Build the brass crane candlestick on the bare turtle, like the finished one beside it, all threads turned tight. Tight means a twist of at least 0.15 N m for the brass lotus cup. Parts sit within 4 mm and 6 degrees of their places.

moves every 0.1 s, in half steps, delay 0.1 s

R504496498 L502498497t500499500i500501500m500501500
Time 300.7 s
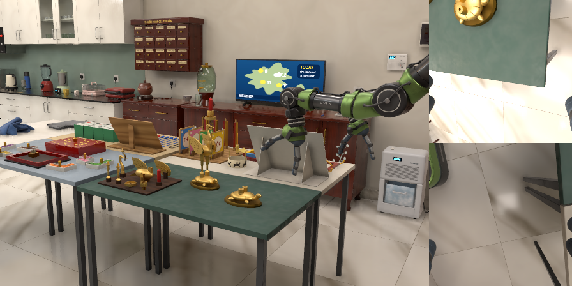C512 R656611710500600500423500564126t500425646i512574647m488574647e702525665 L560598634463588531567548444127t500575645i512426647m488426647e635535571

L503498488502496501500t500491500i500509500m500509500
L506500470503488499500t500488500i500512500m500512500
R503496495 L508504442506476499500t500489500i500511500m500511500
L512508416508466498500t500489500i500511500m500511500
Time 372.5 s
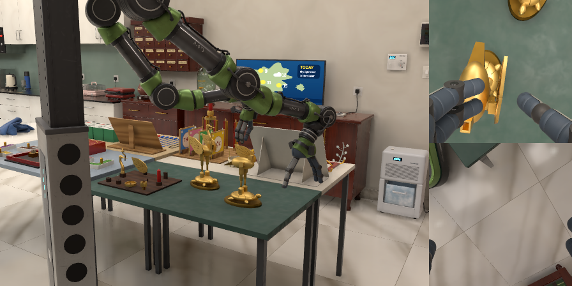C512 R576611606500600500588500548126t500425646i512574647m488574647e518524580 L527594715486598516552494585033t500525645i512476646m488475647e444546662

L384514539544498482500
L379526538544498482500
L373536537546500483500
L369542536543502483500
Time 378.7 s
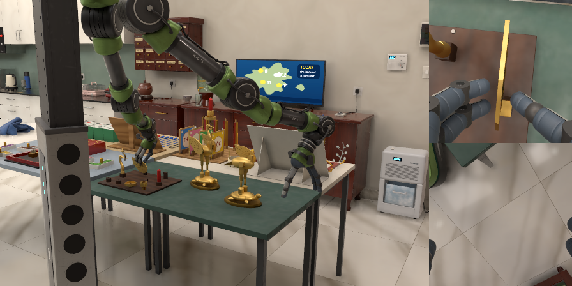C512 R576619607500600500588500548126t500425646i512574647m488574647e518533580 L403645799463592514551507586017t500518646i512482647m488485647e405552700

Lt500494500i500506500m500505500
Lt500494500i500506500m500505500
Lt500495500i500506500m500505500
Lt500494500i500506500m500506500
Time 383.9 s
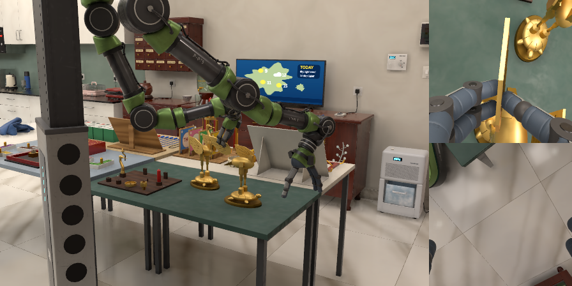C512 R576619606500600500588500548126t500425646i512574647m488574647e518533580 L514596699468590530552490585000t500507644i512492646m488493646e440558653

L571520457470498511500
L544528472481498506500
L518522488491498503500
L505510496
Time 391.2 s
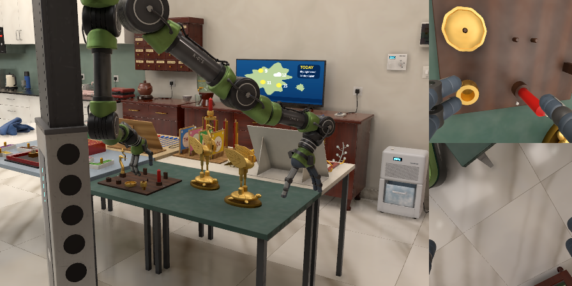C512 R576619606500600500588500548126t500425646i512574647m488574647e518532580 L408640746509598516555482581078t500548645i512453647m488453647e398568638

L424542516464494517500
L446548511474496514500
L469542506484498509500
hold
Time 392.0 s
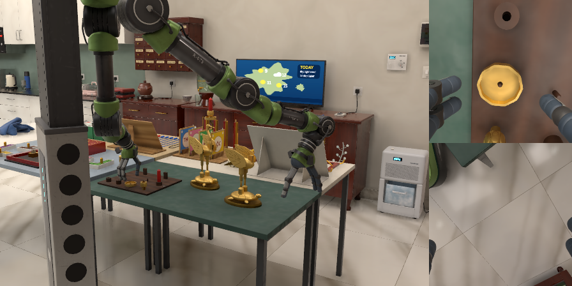C512 R576619606500600500588500548126t500425646i512574647m488574647e518532580 L397648748499600498554502584078t500548645i512453647m488453647e397569652

hold
L501518498t500495500i500504500m500504500
L501536498t500494500i500505500m500505500
L501548498
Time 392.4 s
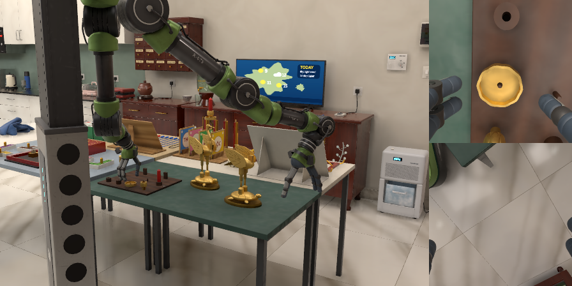C512 R576619606500600500588500548126t500425646i512574647m488574647e518532580 L397652748499600498554502584070t500544645i512457647m488457647e397568653

L500544500t500495500i500505500m500505500
L498530499t500495500i500505500m500505500
Lt500495500i500505500m500505500
Lt500495500i500505500m500505500
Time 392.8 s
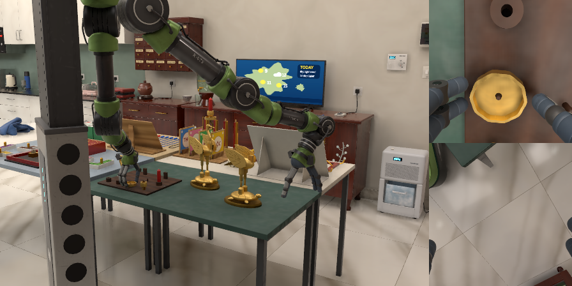C512 R576619606500600500588500548126t500425646i512574647m488574647e518532580 L397657748499600498554502584059t500538645i512462647m488462647e397568655

L499500497t500495500i500505500m500505500
Lt500495500i500505500m500505500
Lt500495500i500505500m500505500
Lt500500501i500505500m500501500
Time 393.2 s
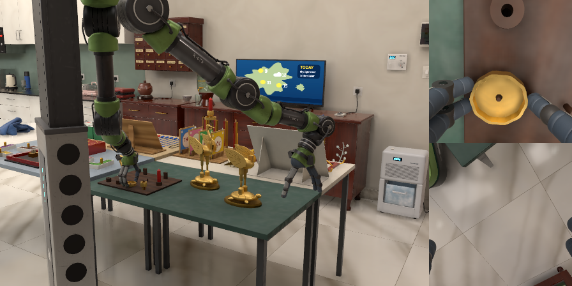C512 R576619606500600500588500548126t500425646i512574647m488574647e518532580 L397657748500600498554502584052t500535646i512467647m488466647e397568655

Lt500495499i500504499m500504499
Lt500485497i500510498m500511498
Lt500476493i500516496m500518496
Lt500476492i500518495m500519495
Lt500476492i500520495m500521495
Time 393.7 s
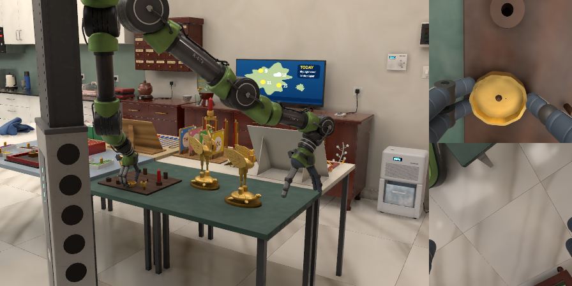C512 R576619606500600500588500548126t500425646i512574647m488574647e518532580 L397657748499600498554502584048t500531645i512467646m488466647e397568655

Lt500477493
hold
L499498497
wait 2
R497494498e503490502 L501492498
R497480498e503478502 L501480498e500482500
R498464496e503462502 L499464497e500466500
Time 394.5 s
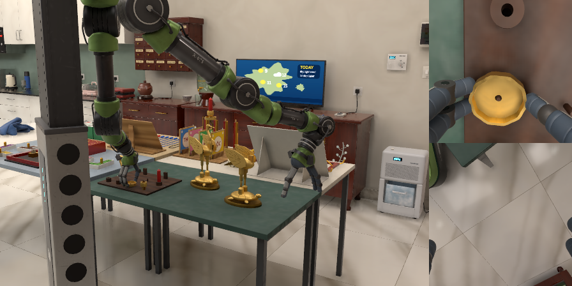C512 R576618606500600500588500548126t500425646i512574647m488574647e518532580 L398656748499600498554502584048t500531645i512468646m488466647e397568655

R498456496e503452502 L499456497e500458500
R498462496e503456502 L499462497e500462500
Re503472502 L499476497
hold
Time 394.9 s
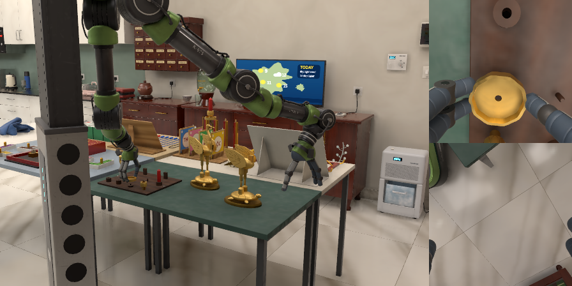C512 R576612606500600500588500548126t500425646i512574647m488574647e518525580 L398650748500600498554502584048t500531645i512468646m488466647e397561655

hold
hold
L498480499
L496460502
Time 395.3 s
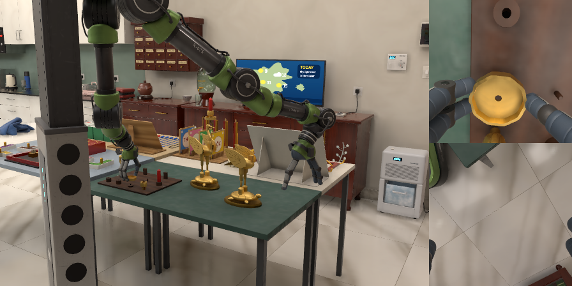C512 R576612606500600500588500548126t500425646i512574647m488574647e518525580 L398649748500600498554502584048t500531645i512468646m488466647e397561654

L490432515
L483414532
L475400551500502500500
L469396566499504502500
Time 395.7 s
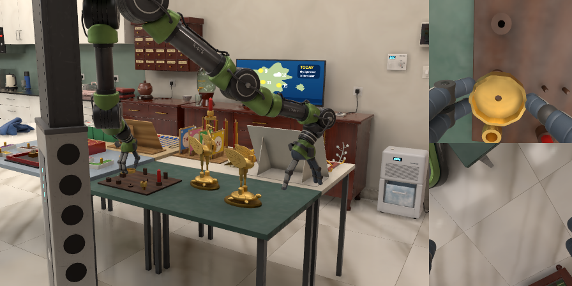C512 R576612606500600500588500548126t500425646i512574647m488574647e518525581 L396637752500600498554502584048t500531645i512468646m488466647e397561655

L464396577
L459400584500504500500
L455410590500504500500
L452424598500504500500
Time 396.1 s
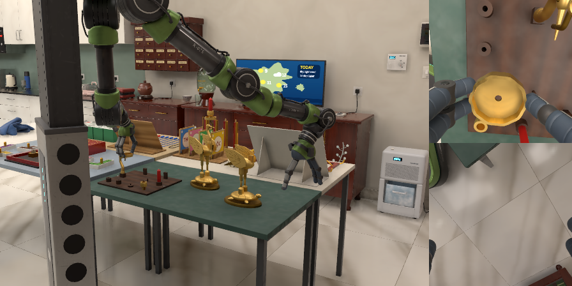C512 R576612606500600500588500548126t500425646i512574647m488574647e518525581 L389619768499600498556503583048t500531645i512468646m488466647e394559667

L451452603502504501500
L453478601502504501500
L463506582
L474520555
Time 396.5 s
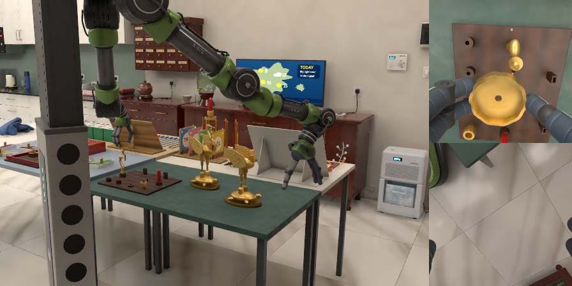C512 R576612606500600500588500548126t500425646i512574647m488574647e518525580 L383616783499600498558503581048t500531645i512468646m488466647e390553685

L486520527
hold
hold
hold
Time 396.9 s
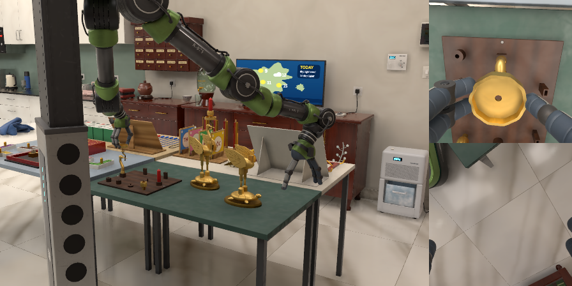C512 R576612606500600500588500548126t500425646i512574647m488574647e518525580 L381618787498600498558503581048t500531645i512468646m488466647e389551689

hold
hold
L498500499500502500500
L497500501498502499500
L497502501
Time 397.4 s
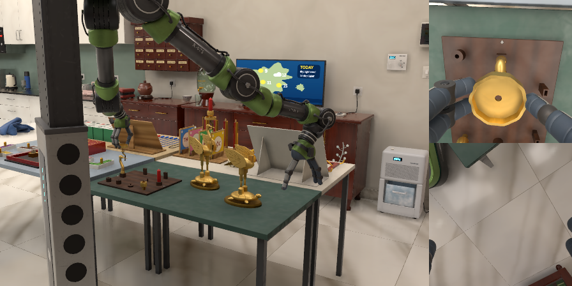C512 R576612607500600500588500548126t500425646i512574647m488574647e518525580 L381619787498600498559503581048t500531645i512468646m488466647e389551690

L498504499497500501500
L499506497
L499504497
L499506497
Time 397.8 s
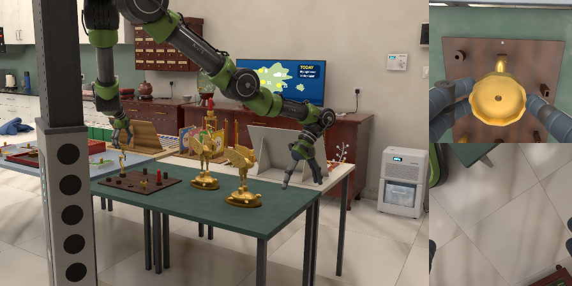C512 R576612606500600500588500548126t500425646i512574647m488574647e518525580 L381620787498600497559504581048t500531645i512468646m488466647e389550691

L499508497
L499510497
L499512497
L498512499
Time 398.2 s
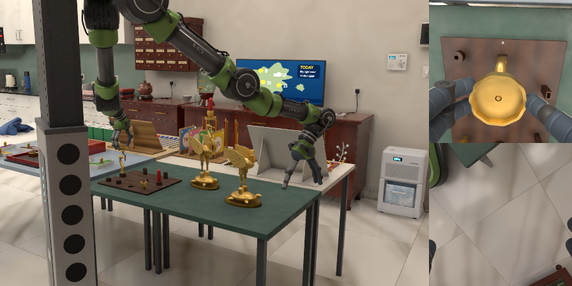C512 R576612606500600500588500548126t500425646i512574647m488574647e518525580 L381622787498600497559504581048t500531645i512468646m488466647e388550691

L499512497
L499508497
L499504497
hold
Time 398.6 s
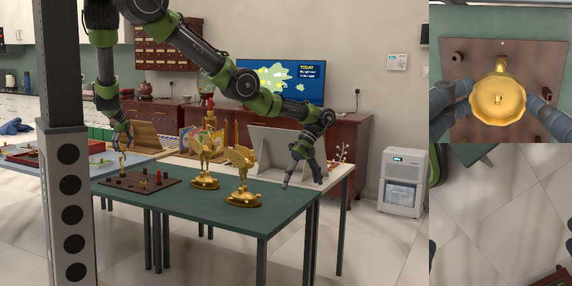C512 R576612606500600500588500548126t500425646i512574647m488574647e518525580 L381624787498600497558504581048t500531645i512468646m488466647e388550691

hold
Lt500483496i500515497m500516497
L499498497t500494499i500505499m500506499
Lt500501500i500499500m500499500
L499494497t500502500i500498500m500498500
L499478497t500503500i500497500m500497500
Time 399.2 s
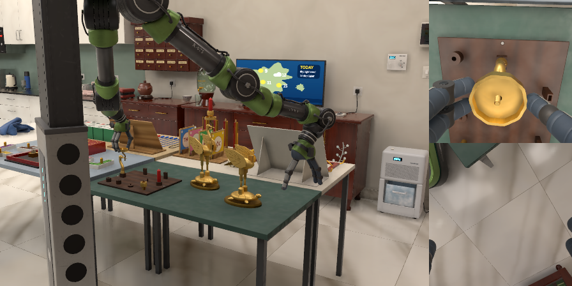C512 R576612606500600500588500548126t500425646i512574647m488574647e518525580 L381624787498600497558504581053t500534645i512465647m488464647e388550691

L504460491i500497500m500497500
L522446469501498498500t500502500
L544448443500494500500t500502500m500499500
L565470416500492500500t500502500
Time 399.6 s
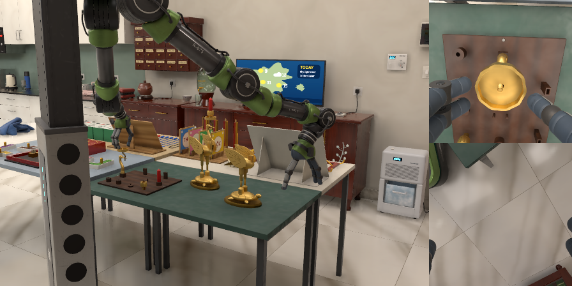C512 R576612607500600500588500548126t500425646i512574647m488574647e518525580 L384617783499600497558503582057t500536645i512463647m488462647e390553686

L576496400500490500500
L579524392500490500500t500502501
L578542391498490499500
L574556393497490501500
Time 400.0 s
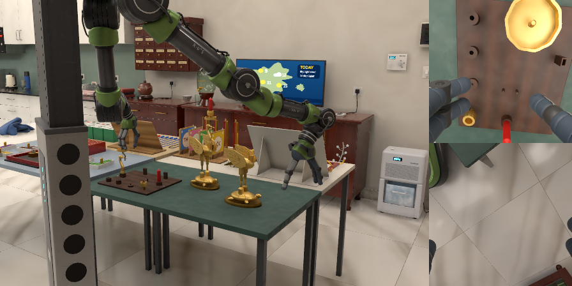C512 R576612606500600500588500548126t500425646i512574647m488574647e518525580 L396619766498600497553504585059t500538645i512463647m488462647e396559667

L571562393499490502500
L569570397500490500500
L565576399500490500500
L560582405500492500500
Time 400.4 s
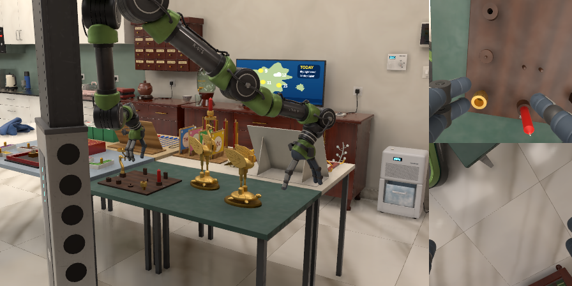C512 R576612606500600500588500548126t500425646i512574647m488574647e518525580 L409632747498600496547504588059t500539646i512463647m488462647e398562650

L553582415500494500500
L539574437500496500500
L524562458501496498500
L510540478
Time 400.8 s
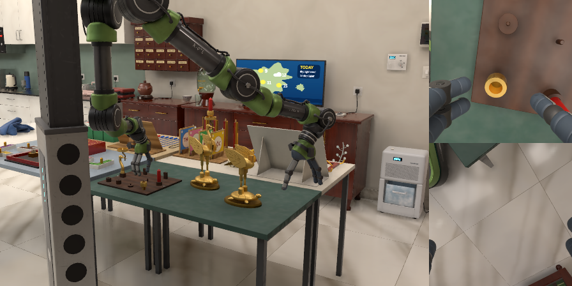C512 R576612606500600500588500548126t500425646i512574647m488574647e518525581 L415644737498600496545504589059t500539646i512463647m488462647e397562642

hold
hold
hold
hold
L499516502t500495500i500505500m500505500
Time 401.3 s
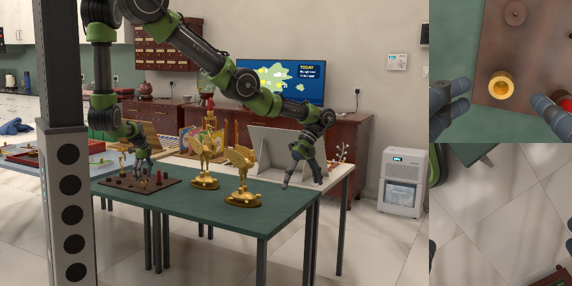C512 R576612606500600500588500548126t500425646i512574647m488574647e518525581 L416645736498600496544504590059t500539646i512463647m488462647e397562641

L501532503
L501544503t500495500i500505500m500505500
L499540502t500495500i500505500m500505500
L497528501t500495500i500505500m500505500
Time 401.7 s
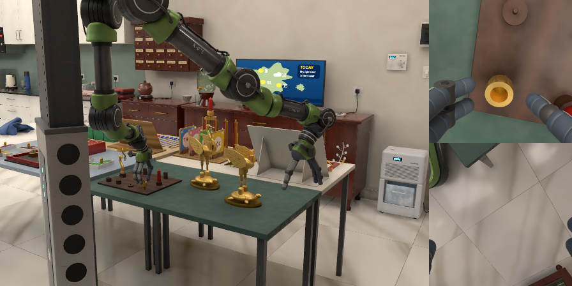C512 R576612606500600500588500548126t500425646i512574647m488574647e518525580 L416652737498600496544504589047t500532646i512469647m488468647e398562644

Lt500494500i500505500m500505500
Lt500494500i500505500m500505500
Lt500494500i500505500m500505500
Lt500494500i500505500m500505500
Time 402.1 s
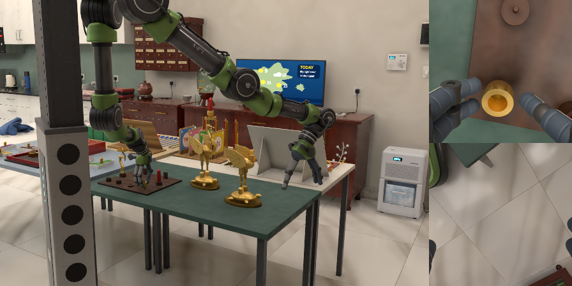C512 R576612606500600500588500548126t500425646i512574647m488574647e518525580 L416653737498600496544504590035t500526646i512474647m488474647e398562645

Lt500494500i500505500m500505500
Lt500494500i500505500m500505500
Lt500494500i500505500m500505500
Lt500499500i500505500m500505500
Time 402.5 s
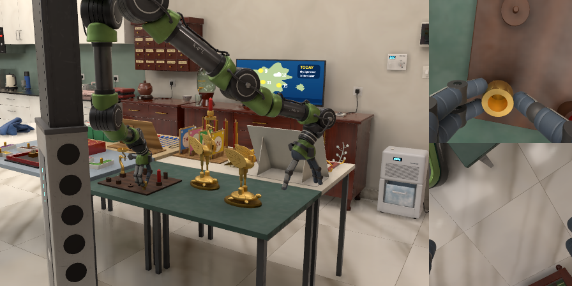C512 R576612606500600500588500548126t500425646i512574647m488574647e518525581 L416653737498600496544504590024t500519646i512479647m488479647e398562645

Lt500496498i500503499m500503499
Lt500490496i500507498m500507498
Lt500483493i500511496m500511496
Lt500483493i500512495m500512495
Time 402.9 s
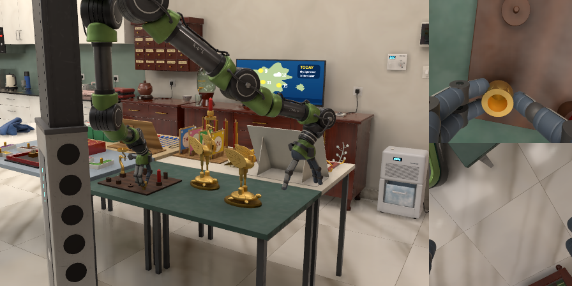C512 R576612606500600500588500548126t500425646i512574647m488574647e518525581 L416653737498600496544504589021t500518645i512480647m488479647e398562645

Li500513495m500513495
L498488499t500485494
L498472499
L494452505
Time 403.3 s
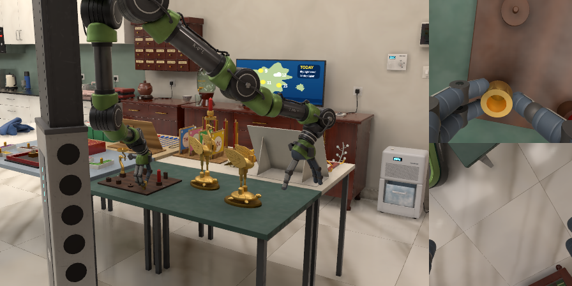C512 R576612606500600500588500548126t500425646i512574647m488574647e518525580 L415651737498600496544504589021t500517645i512481646m488480646e398562644

L486432517
L473418535
L460410555
L450408570
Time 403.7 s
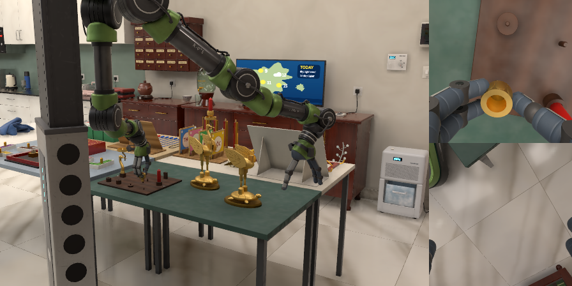C512 R576612606500600500588500548126t500425646i512574647m488574647e518525580 L411638743498600497544504590021t500517645i512481646m488480646e398562645

L444410578499500502500
L442414581
L438418583
L435422584
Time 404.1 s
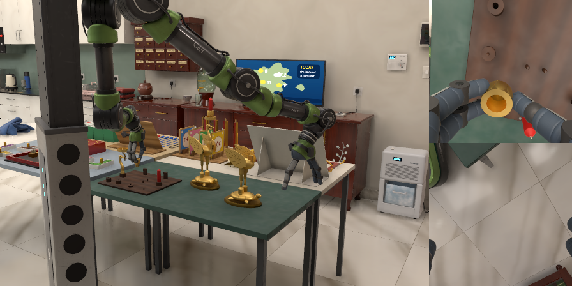C512 R576612606500600500588500548126t500425646i512574647m488574647e518525580 L403626755498600496544504589021t500517645i512481646m488480646e398561656

L434426586
L432430589
L432436592
L429448592
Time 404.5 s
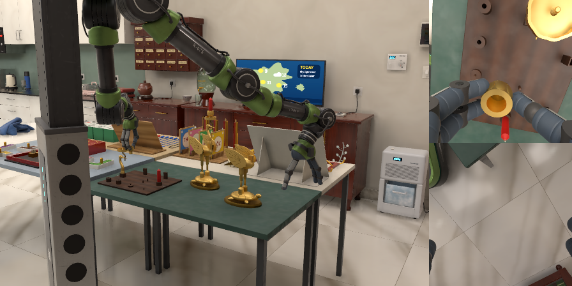C512 R576612606500600500588500548126t500425646i512574647m488574647e518525580 L393614770498600496544505589021t500517645i512481646m488480646e395558671

L431464591
L438484579
L453504558
L473514532
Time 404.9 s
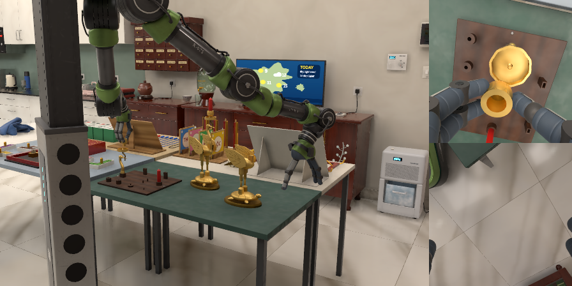C512 R576612607500600500588500548126t500425646i512574647m488574647e518525580 L382611785498600496544505589021t500517645i512481646m488480646e391553686

hold
L496504502
hold
hold
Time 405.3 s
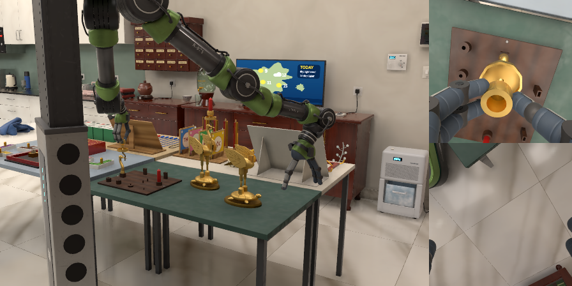C512 R576612606500600500588500548126t500425646i512574647m488574647e518525580 L381613787498600496544505589021t500517645i512481646m488480646e390552688

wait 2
L500498500498500499500
L499502502496500499500
L499504502
L500506500
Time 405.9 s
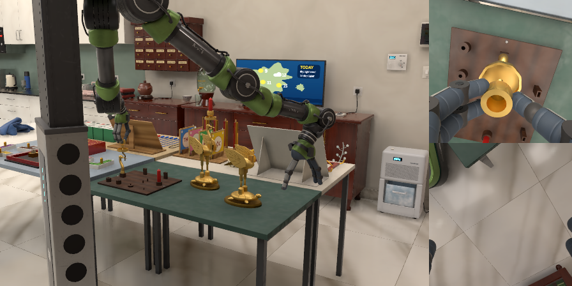C512 R576612606500600500588500548126t500425646i512574647m488574647e518525580 L381613787498600495544506589021t500517645i512481646m488480646e390551690

L499506497
L499506497
L499506497
L499508497
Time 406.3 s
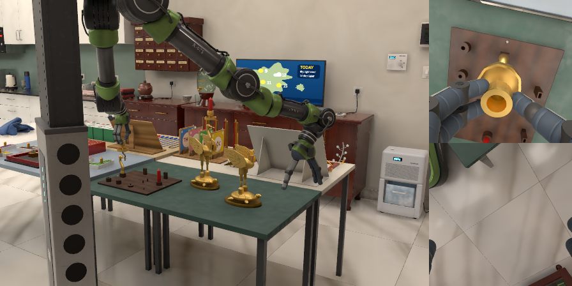C512 R576612606500600500588500548126t500425646i512574647m488574647e518525580 L381615787498600494544507589021t500517645i512481646m488480646e390551690

L499508497
L499508497
hold
Lt500486495i500513495m500514495
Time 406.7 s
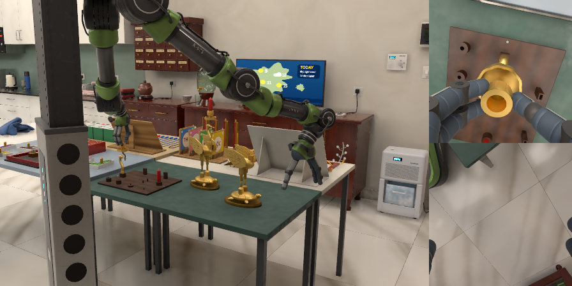C512 R576612606500600500588500548126t500425646i512574647m488574647e518525580 L381616787498600494544506589021t500517645i512481646m488480646e390550690

hold
hold
L498498496499506502500
L499498494499514502500
L499498494498534503500
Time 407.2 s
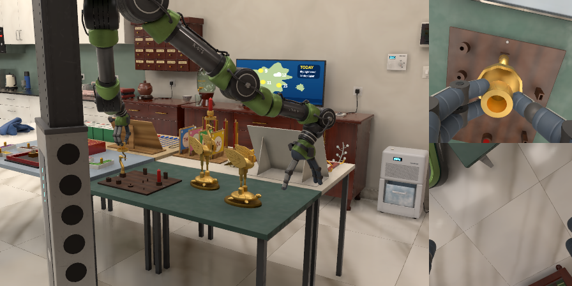C512 R576612606500600500588500548126t500425646i512574647m488574647e518525580 L381616787497600494546507589021t500518645i512481646m488480646e390550690

L501498496494560505500
L501498496492594509500
L502498497489620512500
L502498497491636516500
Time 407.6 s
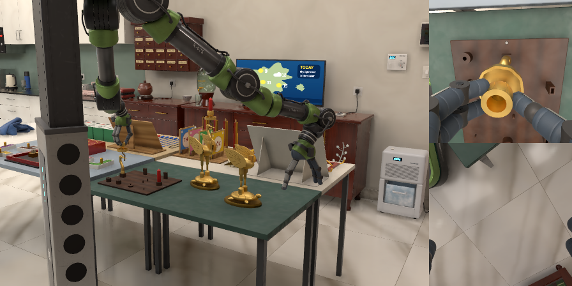C512 R576612606500600500588500548126t500425646i512574647m488574647e518525580 L381616787489599493580513559021t500518645i512481646m488480646e388547696

L503498495493642517500
L502498494498644518500
L500498493500644517500t500487496m500513495
L498498492501644513500
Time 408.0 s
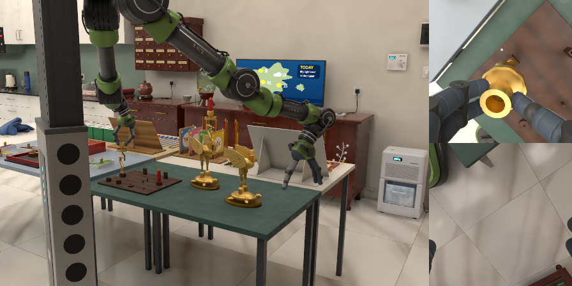C512 R576612606500600500588500548126t500425646i512574647m488574647e518525580 L381617786478597505596523482021t500517645i512481646m488479647e389543702

L497498493502644508500
L495496494499644504500
L493496495501644503500
L492496497501644503500
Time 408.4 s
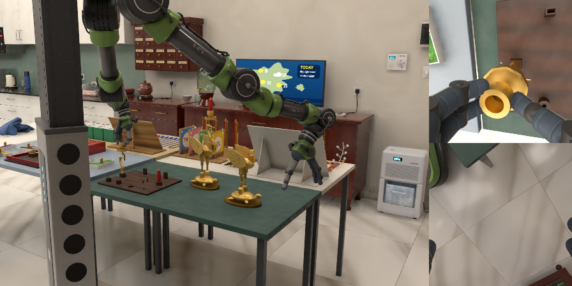C512 R576612606500600500588500548126t500425646i512574647m488574647e518526580 L381617786487597521551525418021t500517645i512481646m488479647e390542704

L492496497502644501500
L493496500502644501500
L493496500502644501500
L493496503503644502500
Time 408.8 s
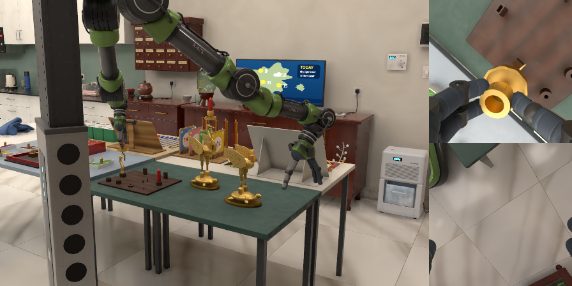C512 R576612606500600500588500548126t500425646i512574647m488574647e518525580 L381617785505597524485525404021t500517645i512481646m488479647e391541705

L493496503503646502500
L494496505504646501500
L494496505504646501500
L495496507504646501500
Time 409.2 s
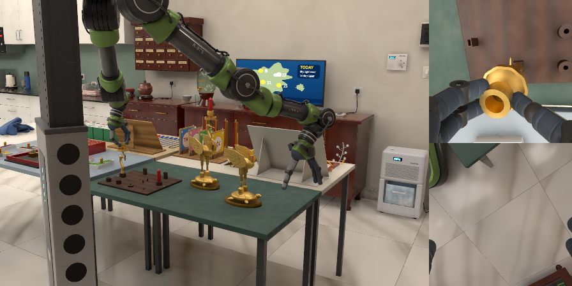C512 R576612607500600500588500548126t500425646i512574647m488574647e518525580 L380617786522597512420525446021t500517645i512481646m488479647e391542703

L498496506504644501500
L500496507504644501500
L501496506504644498500
L501496506504646498500
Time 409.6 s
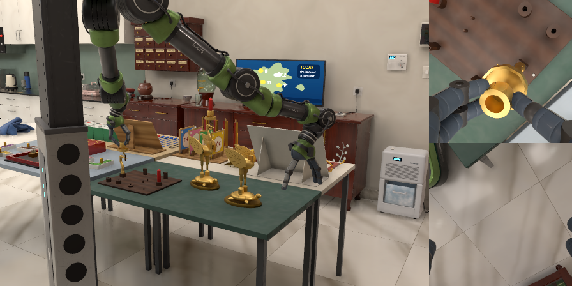C512 R576612607500600500588500548126t500425646i512574647m488574647e518525580 L380617786525597492406526522021t500517645i512481646m488479647e392544701

L501496506504642498500t500488496m500515494
L501496506504628498500
L502496504504604498500
L501496503504568498500
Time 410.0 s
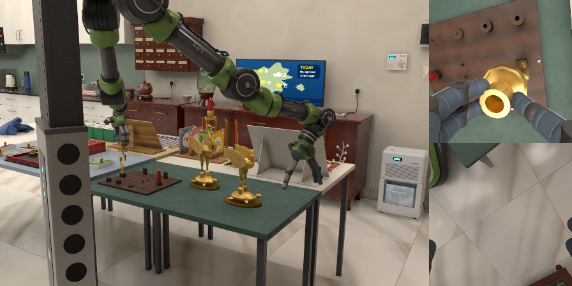C512 R576612606500600500588500548126t500425646i512574647m488574647e518525580 L380617787511597477455526585021t500518645i512481646m488479647e392545700

hold
hold
hold
hold
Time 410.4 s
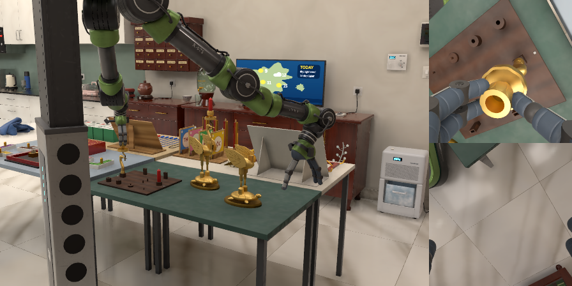C512 R576612606500600500588500548126t500425646i512574647m488574647e518525580 L380617787508597476468525592021t500518645i512481646m488479647e391545699

hold
hold
L501496496
hold
hold
L501496496
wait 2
L499496494498496499500t500494499i500507498m500508498
L499496494498488499500t500500501i500501500m500501500
